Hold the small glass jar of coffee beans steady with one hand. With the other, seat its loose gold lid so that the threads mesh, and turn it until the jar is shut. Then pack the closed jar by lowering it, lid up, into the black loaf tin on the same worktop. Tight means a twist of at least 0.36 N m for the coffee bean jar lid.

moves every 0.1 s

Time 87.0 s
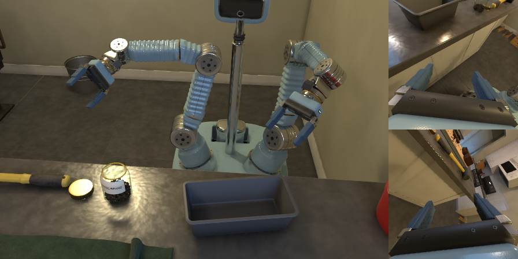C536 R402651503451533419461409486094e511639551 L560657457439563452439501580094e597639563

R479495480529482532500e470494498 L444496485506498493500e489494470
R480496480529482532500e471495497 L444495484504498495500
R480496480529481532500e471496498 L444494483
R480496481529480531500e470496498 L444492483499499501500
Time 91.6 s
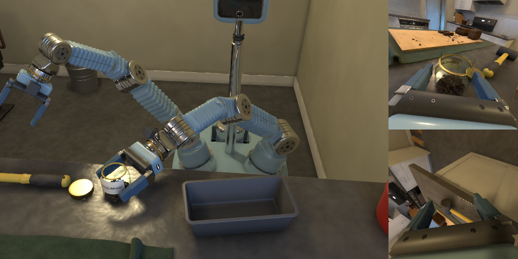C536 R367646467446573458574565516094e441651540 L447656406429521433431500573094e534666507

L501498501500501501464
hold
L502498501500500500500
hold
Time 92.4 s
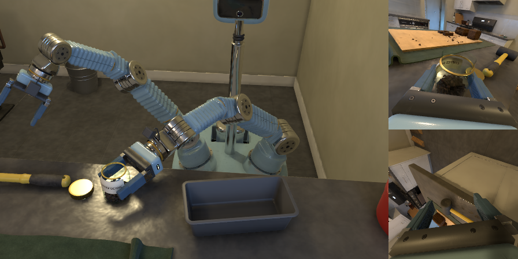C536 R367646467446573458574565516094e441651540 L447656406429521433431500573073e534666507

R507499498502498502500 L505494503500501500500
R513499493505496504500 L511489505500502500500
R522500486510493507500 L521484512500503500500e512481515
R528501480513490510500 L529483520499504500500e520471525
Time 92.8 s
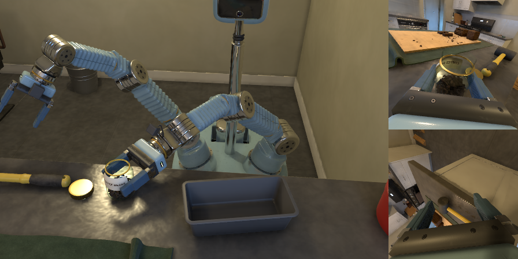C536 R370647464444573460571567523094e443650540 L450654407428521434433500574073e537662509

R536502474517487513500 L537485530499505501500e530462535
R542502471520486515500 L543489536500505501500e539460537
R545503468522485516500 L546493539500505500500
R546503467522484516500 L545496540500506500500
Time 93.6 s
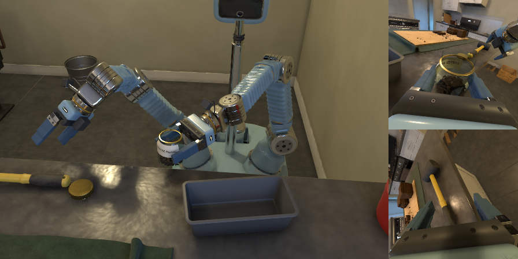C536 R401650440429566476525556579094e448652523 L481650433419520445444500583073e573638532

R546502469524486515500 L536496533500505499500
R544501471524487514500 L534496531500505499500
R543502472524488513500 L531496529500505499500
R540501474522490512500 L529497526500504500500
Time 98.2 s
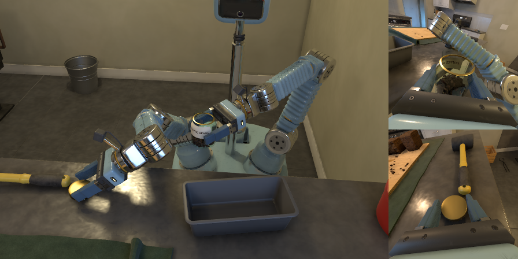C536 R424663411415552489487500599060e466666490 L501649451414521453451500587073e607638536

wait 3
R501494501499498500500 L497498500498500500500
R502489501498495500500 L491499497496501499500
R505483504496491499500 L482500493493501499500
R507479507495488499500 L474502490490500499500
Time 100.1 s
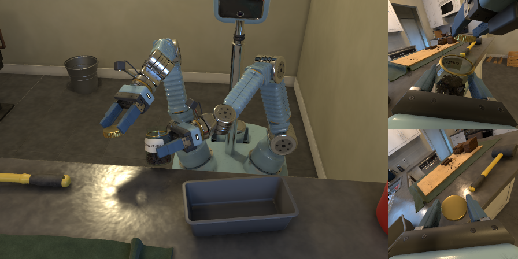C536 R445635437452538420424527559060e476638562 L470653437415506448454536581073e565640534

R530491516490481501500
R531493513489481501500
R533496513488482502500
R533498513488484502500
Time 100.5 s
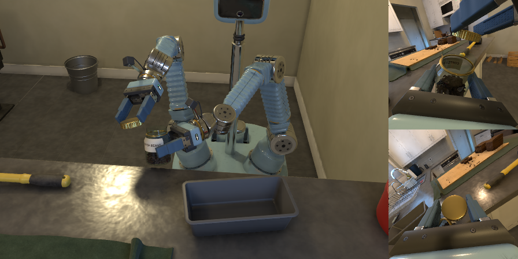C536 R457632443476523406411533531060e477640575 L470653438414506449454536581073e564640534

R533500512489485502500
R529501510490487501500
R522502507492491501500
R516502506494494501500
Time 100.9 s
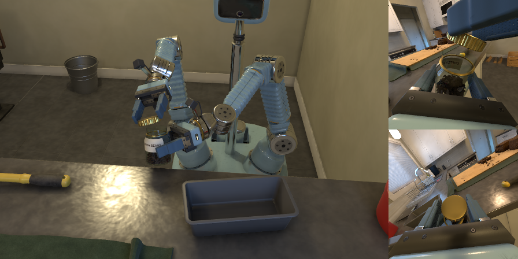C536 R467633446490511401407534513060e475643583 L470653438415506449454536581073e565640534

R510500504
hold
hold
hold
R502501499
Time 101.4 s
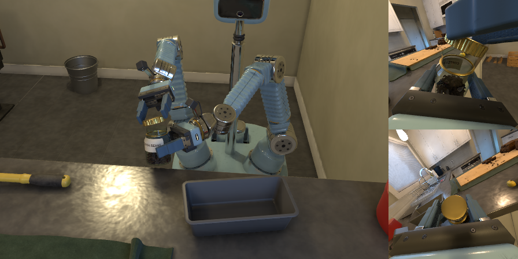C536 R470633447494507400406534508060e475643584 L470653438415506448454536581073e565640534

R503504498499500500500
R504505498
R504503498
R505501498
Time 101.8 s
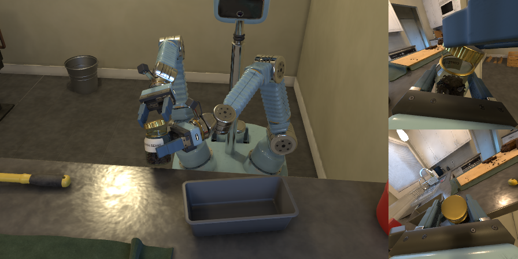C536 R471635446494506400406534508060e477643584 L470653438415506448454536581073e565640534

R506499498
R507498498501500501500
R507497498501500502500
R506498498503501505500
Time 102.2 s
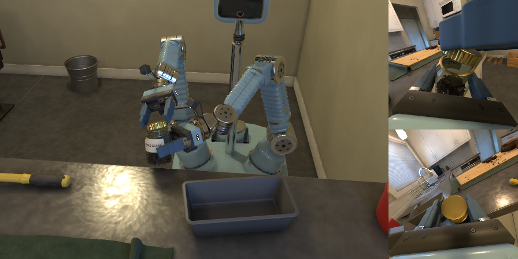C536 R472636445493507400406532509060e479642583 L470653437415506448453535581073e565640534

R505499498504502508500 L499498503499500499500
R505500498506503510500
R504500498506504511500
R504501498505503509500
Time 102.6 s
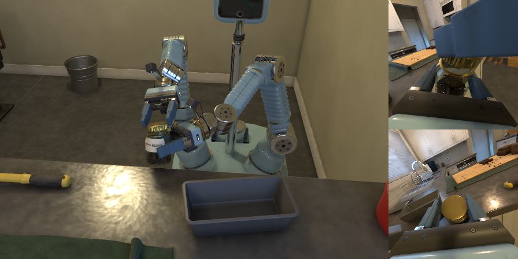C536 R473636444489513401403522514060e481641581 L470653437415506448453536581073e565640534

R503502498504502507500
R501503499502501504500
R500503500
R501502500
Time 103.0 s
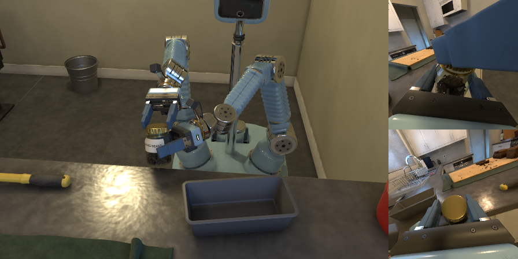C536 R473638444484516403402513518060e483641580 L470653437415507448453536581073e565640534

hold
hold
hold
R501501500500499500516
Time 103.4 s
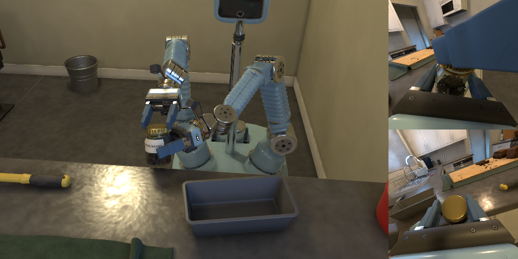C536 R473638444484516403402513518060e483641580 L470653437415507448453536581073e564640534

hold
R501499500500500500500
hold
R501497501502500500500
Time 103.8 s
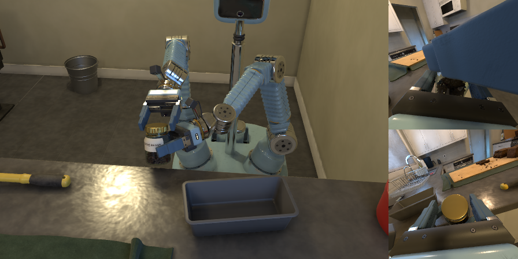C536 R473639443484516403402513518076e483641580 L470653438415507448454537581073e565640534

R501498501505498500500
R501498500508496500500
R501499499510495500500
R501499499513495500500
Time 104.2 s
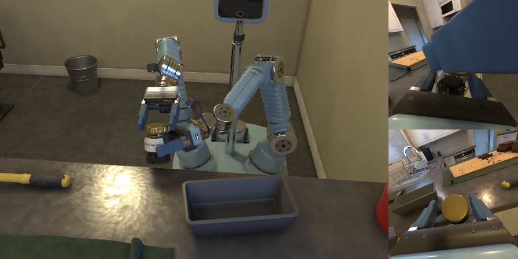C536 R473639443489527404402512514076e474641578 L470653438415507448454537581073e565640534

R501499499515495499500
R501498499516495499500
R501498498517496499500
R501499499518497499500
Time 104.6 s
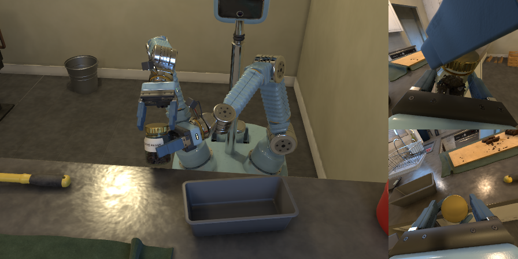C536 R473639442495547412401510511076e467641569 L470653438415507448454537581073e565640534

R502500500520498498500
R502500502520499497500
R501501502520501496500
R501502503520504495500
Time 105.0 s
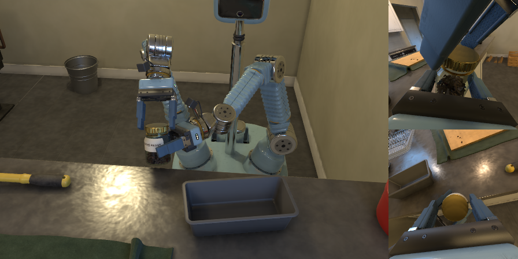C536 R473639443499568427402512513076e463640556 L470653438415507448454537581073e565640534

R501502503520506494500
R501502503519507494500
R501502503518508493500
R501502503516509492500
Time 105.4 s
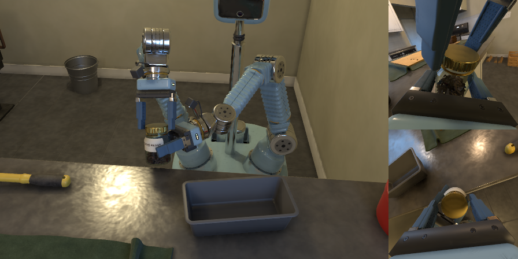C536 R473641444500582443404516523076e462641539 L470653438415507448454537581073e565640534

R502502503515509492500
R502501503513509492500 L501498501
R502501502511508493500
R501500502508506494500
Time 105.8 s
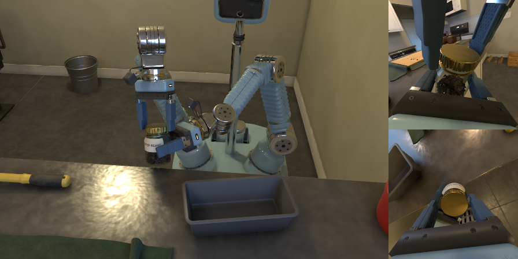C536 R474642444504591459410521538076e464644526 L470653438415507448454537581073e565640534

R501500502
hold
hold
R501498501500500500471
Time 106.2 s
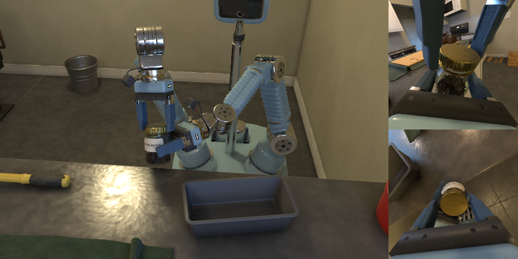C536 R474642445506592462411522540076e465644523 L470653438415507448454537581073e565640534

hold
hold
hold
hold
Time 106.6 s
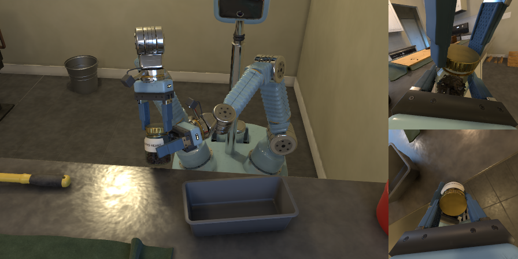C536 R473642445506592462411522540059e465645523 L470653438415507448454536581073e565640534

hold
hold
hold
R501498500500511496500
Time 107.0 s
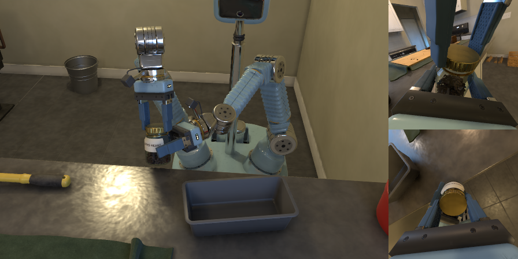C536 R473642445506592462411522540059e465645523 L470653438415506448454536581073e565640534

R501499500501524490500
R501499500502539484500
R501499500503548481500
R502498501503552479500
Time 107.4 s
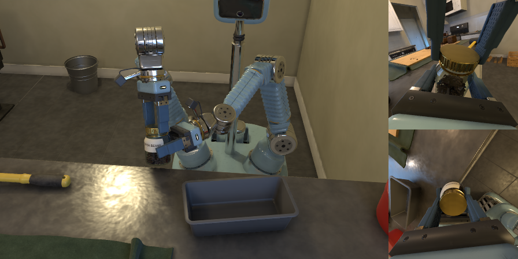C536 R473642444505592462448535578059e465644523 L470653437415507448454536581073e565640534

R502498501503554478500
R502499501503554478500
R502499500504554478500
R502499500504553478500
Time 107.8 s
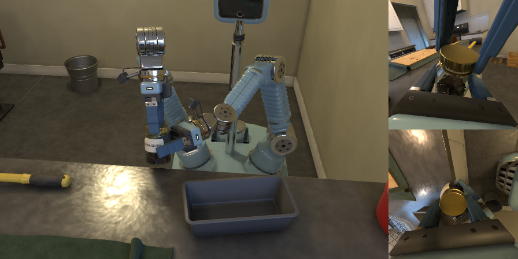C536 R473642444505592461521537591059e466644524 L470653438415507448454535581073e565640534

R501499501504554478500
R501499501504553478500
R502499501504553478500
R502499501504553478500
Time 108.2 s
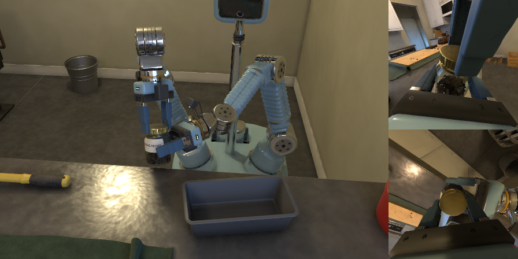C536 R473642444505592462582518554059e467643524 L470653437415507448454535581073e565640534

R502499501504554478500
R502499501504553478500
R502499500503553477500
R502499500503553477500
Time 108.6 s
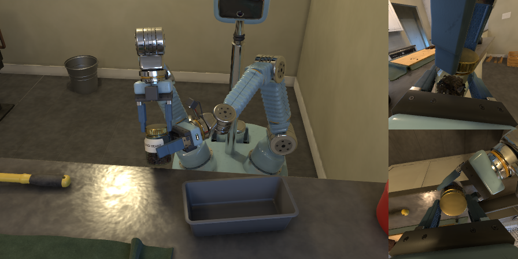C536 R473642444505593462600494498059e468643524 L470653437415507448454536581073e565640534

R502498501503554477500
R502498500503554478500
R503498500503554478500
R502499500503553477500
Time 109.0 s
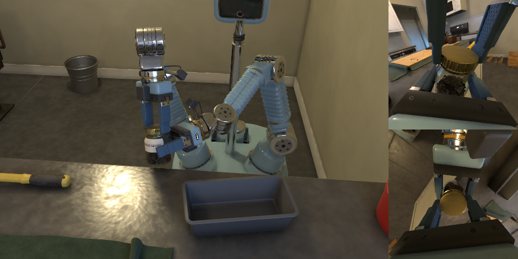C536 R473642445505593463563469429059e469643524 L470653438415506448454537581073e565640534

R502498500502553477500
R502498500502550479500
R502498500502545481500
R502498500501537484500
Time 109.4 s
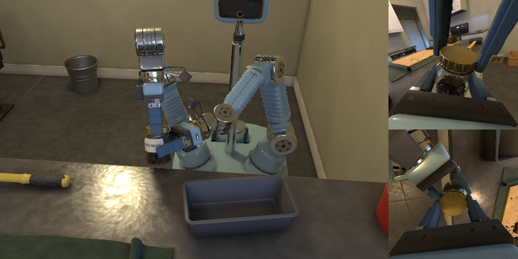C536 R473643444505593463500463407059e469643524 L470653438415507448454537581073e565640534

R502498500500530487500
R502498500500522491500
R503498500500516493500
R503498500500511494500
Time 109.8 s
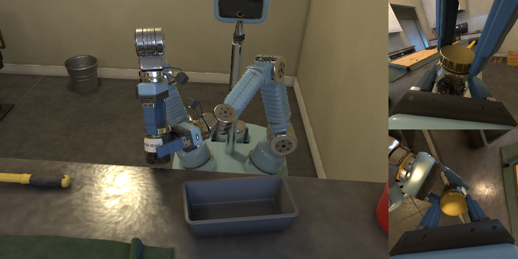C536 R473643444505593463471466411059e470643525 L470653438414507449455537581072e565640534

R503498500499508496500
R502498500499505497500
hold
hold
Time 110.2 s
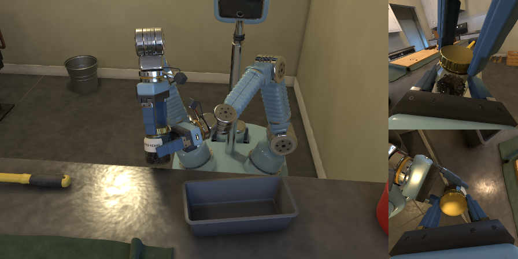C536 R473643444505593463466466412059e470643525 L470653438414507449455537581072e565640534

hold
R501498501500500500500
hold
hold
hold
R501498501500500500500
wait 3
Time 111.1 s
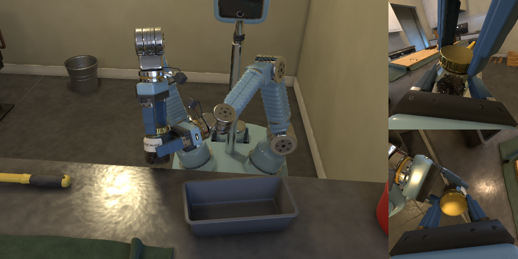C536 R473642445505593463467467412059e470643524 L470653438414507449454537581072e565640534

R501498501500500500521
hold
hold
R501499501
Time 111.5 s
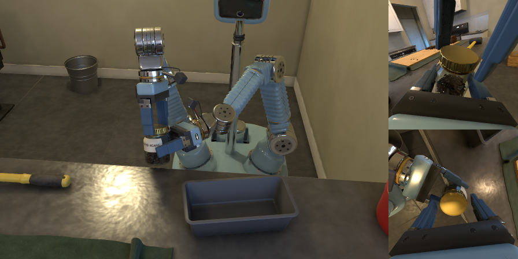C536 R473642444505593463467467412080e470643524 L470653438415507448454537581072e565640534

hold
R503498500499501497500 L501498500
R505497497499502493500 L501497499502501501500
R506496495499502490500 L502497497503501501500
R506496493499502488500 L502496496504502501500
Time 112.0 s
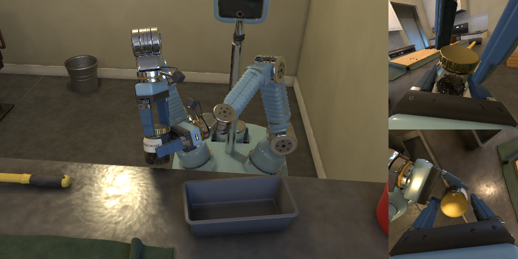C536 R474642443511592462463468413080e469643523 L470653437414507449454535582072e565640533

R506495493498502486500 L502497496504502500500
R505495492498502485500 L502496496504502500500
R505495491497502484500 L502496495504502500500e495502494
R506495490497503483500 L502496494505503501500e492503495
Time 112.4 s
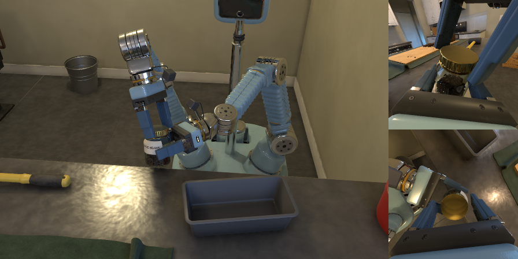C536 R476641440525588460456473414080e467644522 L470652435413510451456531584072e565640530

R506494490496504481500 L501497494506503501500
R505494489496504481500 L502497494506503501500
R504493489495505481500 L502496493506503500500
R503493488494505481500 L502496493506503500500
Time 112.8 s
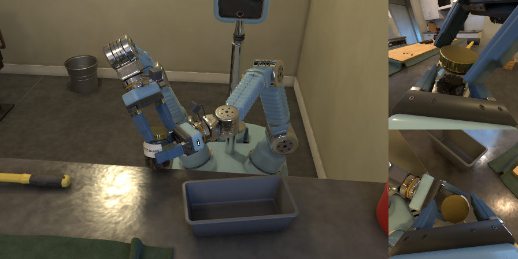C536 R477640435545576453445482418080e463645524 L470651432411513456460523589072e563641527

R503493489493506481500 L502496493506503500500
R502494490492506481500 L502497494506503501500
R501494491492507482500 L503496493506503501500
R500495491491507482500 L503496493506503501500
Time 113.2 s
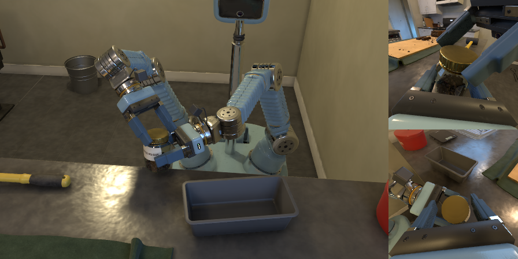C536 R478638431557559443435489425080e459643532 L471651429409516461463515592072e561643523

R500495491491508483500 L502496493506502501500e490507489
R500496492491508485500 L502497493506502501500e488508490
R500496493492508487500 L502497494505502501500e489507490
R500496493492507488500 L502497494505502500500
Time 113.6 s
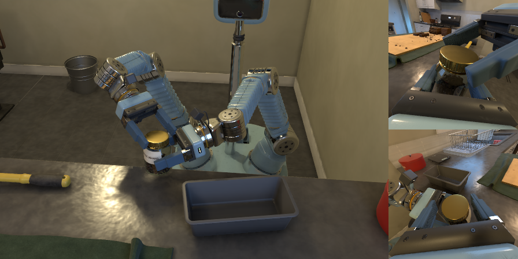C536 R477637427561539431426495432080e458642541 L471650426408519465466508594072e557645520

R500496493492507489500 L502497495504502500500
R500497494492506490500 L502497496504502500500
R501497496493505492500 L502497497504502501500
R501497496494505493500 L502497497503502501500
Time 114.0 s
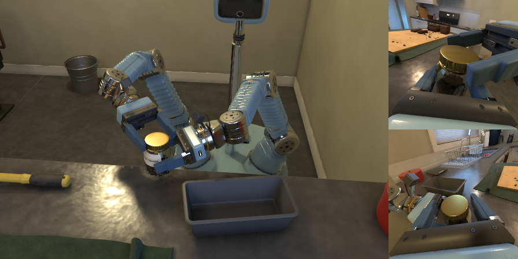C536 R477636425559524423421499439080e458642546 L471650424407521469469502595072e556647516

R501497498496503495500 L501497498502501501500
hold
hold
R501498501500501500466
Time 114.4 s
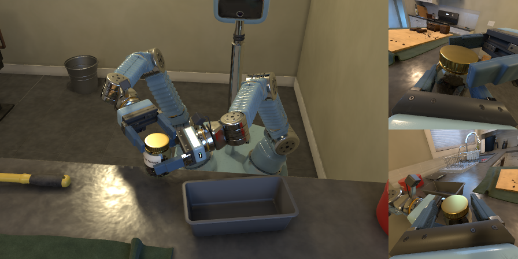C536 R477636424558519421419500441080e458642547 L471650424407521470469500595072e556648515

hold
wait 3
R502498502500499500500
hold
hold
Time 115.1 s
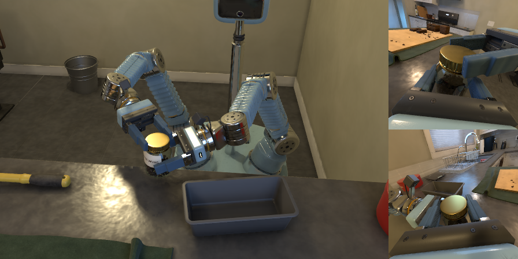C536 R477636424557519420419500442059e458642548 L471650424407521470469501595072e556647515

L501498500500500500522
hold
hold
hold
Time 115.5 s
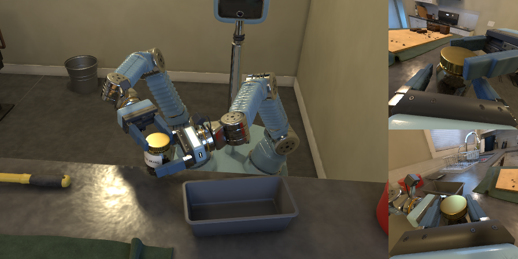C536 R477636424558519420419500441059e458642548 L471650423407521470469501595094e556648515

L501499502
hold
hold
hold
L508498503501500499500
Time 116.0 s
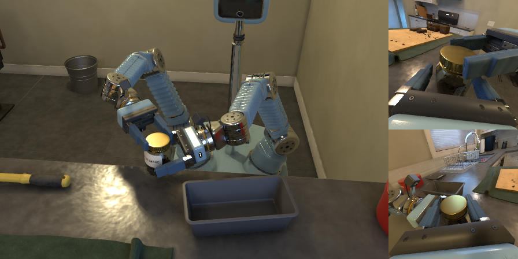C536 R477636424558519421419500441059e458642548 L471650424407521470469501595094e556648515

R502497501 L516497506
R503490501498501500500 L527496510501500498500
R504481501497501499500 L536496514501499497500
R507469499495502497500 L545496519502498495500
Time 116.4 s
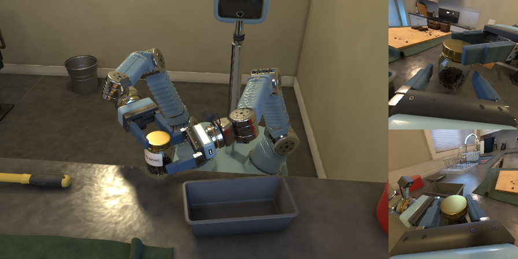C536 R477634424557518420419500442059e459641548 L478650426407523470469500595094e561644519

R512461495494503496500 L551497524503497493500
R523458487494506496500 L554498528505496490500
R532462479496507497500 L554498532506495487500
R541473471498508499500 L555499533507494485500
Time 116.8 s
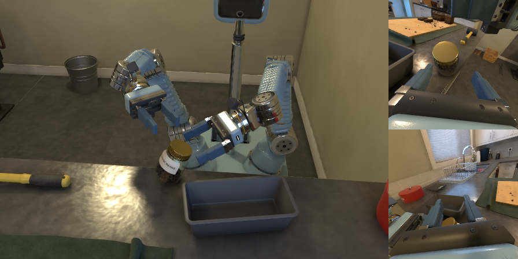C536 R484620419553510416415500447046e460641543 L499649436412535467464499593094e575638531

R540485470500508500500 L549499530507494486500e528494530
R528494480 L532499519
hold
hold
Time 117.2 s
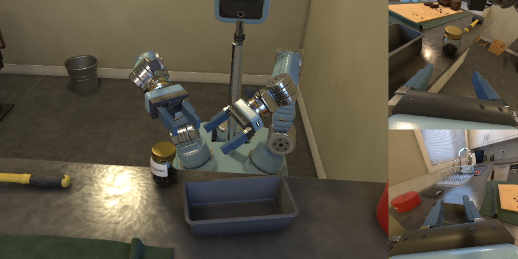C536 R495616411547510412412500453046e462642536 L512649443419547465459498591094e583636539

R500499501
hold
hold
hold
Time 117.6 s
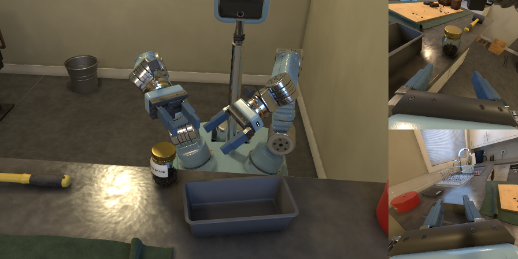C536 R495616411547510412412500453046e462642536 L512649443419547465459498591094e583636539

hold
R496502505501501500540
R491506509501501501540
R484512515502502501540
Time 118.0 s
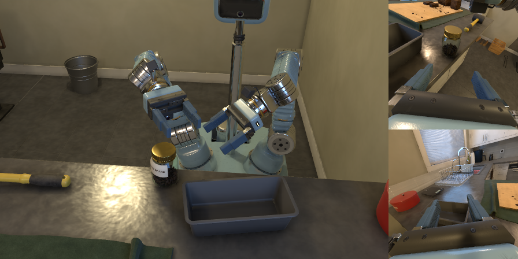C536 R492618413546511412411500453072e462642538 L512649443419547465459498591094e582636539

R479517519503503502529
R476522521504504502500
R476526521504504503500
R481529517504503502500
